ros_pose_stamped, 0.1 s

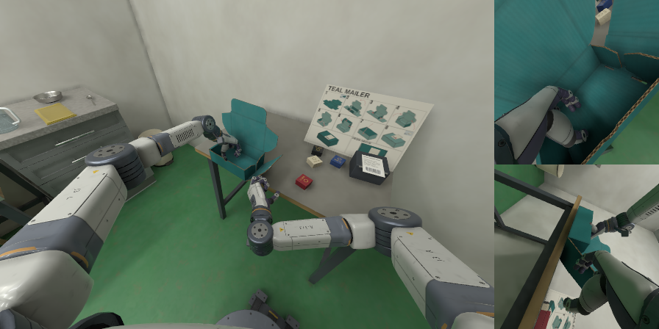R 531 -31 849, 79 -56 -25, 60 78 16, 60, tips 15 9 124, 24 85 125, 7 84 125, -10 40 67, -21 39 59. L 726 154 818, -3 2 -100, -66 75 3, 44, tips 14 -17 125, 24 -77 125, 6 -77 125, -10 -40 67, -22 -39 59. Base. Head 6 44. Camera 127 8 1342, 72 8 -69, 11 -99 0
right_pose: {position: {x: 0.5311, y: -0.0310, z: 0.8490}, orientation: {x: 0.302, y: 0.732, z: -0.136, w: 0.596}}
right_gripper: {position: 0.0602}
right_thumb: {thumb_x: 0.0149, thumb_y: 0.0091, thumb_z: 0.1240}
right_index: {index_x: 0.0236, index_y: 0.0846, index_z: 0.1249}
right_middle: {middle_x: 0.0066, middle_y: 0.0839, middle_z: 0.1251}
right_ring: {ring_x: -0.0098, ring_y: 0.0403, ring_z: 0.0666}
right_little: {little_x: -0.0215, little_y: 0.0391, little_z: 0.0593}
left_pose: {position: {x: 0.7260, y: 0.1542, z: 0.8182}, orientation: {x: 0.355, y: -0.935, z: -0.013, w: 0.011}}
left_gripper: {position: 0.0444}
left_thumb: {thumb_x: 0.0145, thumb_y: -0.0172, thumb_z: 0.1248}
left_index: {index_x: 0.0238, index_y: -0.0767, index_z: 0.1254}
left_middle: {middle_x: 0.0061, middle_y: -0.0766, middle_z: 0.1251}
left_ring: {ring_x: -0.0101, ring_y: -0.0405, ring_z: 0.0666}
left_little: {little_x: -0.0215, little_y: -0.0387, little_z: 0.0593}
base: {forward: 0.0000, left: 0.0000, turn_left: 0.000}
head: {pan: 0.111, tilt: 0.761}

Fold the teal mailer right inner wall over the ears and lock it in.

right_pose: {position: {x: 0.5466, y: -0.0178, z: 0.8631}, orientation: {x: 0.327, y: 0.738, z: -0.056, w: 0.588}}
right_gripper: {position: 0.0603}
right_thumb: {thumb_x: 0.0150, thumb_y: 0.0096, thumb_z: 0.1240}
right_index: {index_x: 0.0235, index_y: 0.0847, index_z: 0.1249}
right_middle: {middle_x: 0.0066, middle_y: 0.0847, middle_z: 0.1251}
right_ring: {ring_x: -0.0097, ring_y: 0.0404, ring_z: 0.0662}
right_little: {little_x: -0.0213, little_y: 0.0391, little_z: 0.0591}
left_pose: {position: {x: 0.7230, y: 0.1574, z: 0.7986}, orientation: {x: 0.353, y: -0.935, z: -0.032, w: 0.025}}
left_gripper: {position: 0.0494}
left_thumb: {thumb_x: 0.0146, thumb_y: -0.0173, thumb_z: 0.1248}
left_index: {index_x: 0.0228, index_y: -0.0748, index_z: 0.1255}
left_middle: {middle_x: 0.0072, middle_y: -0.0881, middle_z: 0.1286}
left_ring: {ring_x: -0.0102, ring_y: -0.0407, ring_z: 0.0665}
left_little: {little_x: -0.0213, little_y: -0.0386, little_z: 0.0593}
base: {forward: 0.0001, left: -0.0001, turn_left: 0.000}
head: {pan: 0.112, tilt: 0.760}
